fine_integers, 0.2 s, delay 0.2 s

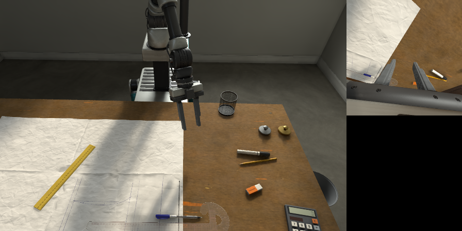R 623 179 111, 41 18 -89, -39 92 0, 54. Camera 1289 135 804, -72 -3 -69, -4 100 -1
62323,17907,11058,-5412,26266,1245,5383

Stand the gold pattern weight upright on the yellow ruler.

59012,32281,10934,-8931,24793,2436,5383
